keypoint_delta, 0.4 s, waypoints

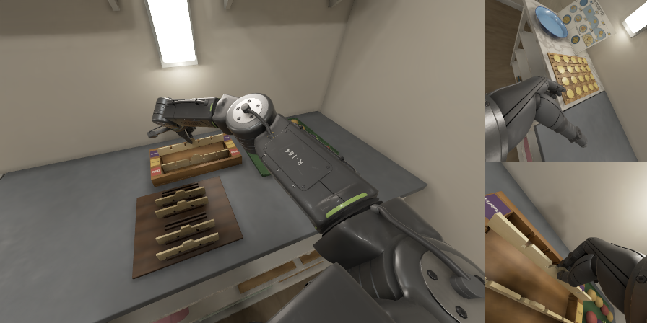R -204 414 586, 28 95 11, -27 -3 96, 0, tips 13 31 104, 20 43 106, 5 45 105, -9 36 47, -18 35 43. L -707 303 -100, 19 25 95, 87 -50 -4, 81, tips 13 10 103, 18 -89 104, 3 -90 105, -11 -90 102, -24 -88 86. Base. Head -33 42. Camera 1359, 0 67 74, 100 0 0

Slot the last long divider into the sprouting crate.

R500508501500499499500499499t504514495i499496498m500496498r500500500l500500500 L500500500 B500500500
